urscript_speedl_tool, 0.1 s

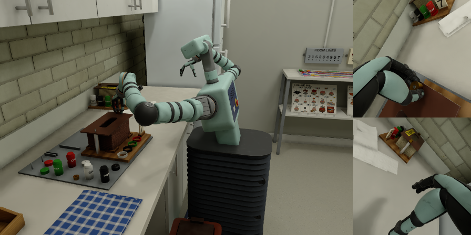R 75 447 1846, 0 100 0, -95 0 30, 81, tips 13 -10 103, 18 89 104, 3 90 105. L -295 500 1304, 0 100 -1, 78 -1 -63, 13, tips 14 -27 104, 20 -52 105, 5 -54 105. Base. Camera 640, 0 38 93, 100 1 0

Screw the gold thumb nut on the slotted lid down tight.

speedl(in_tool([0.000, 0.000, 0.000, 0.00, 0.00, 0.00]), a=5) # right
rq_move(0) # right
set_thumb([0.000, 0.000, 0.000]) # right
set_index([0.000, 0.000, 0.000]) # right
set_middle([0.000, 0.000, 0.000]) # right
speedl(in_tool([0.000, 0.000, 0.000, 0.02, -0.03, 2.09]), a=5) # left
rq_move(255) # left
set_thumb([-0.005, -0.021, -0.007]) # left
set_index([0.000, 0.000, 0.000]) # left
set_middle([0.000, 0.000, 0.000]) # left
set_base([0.000, 0.000, 0.00])
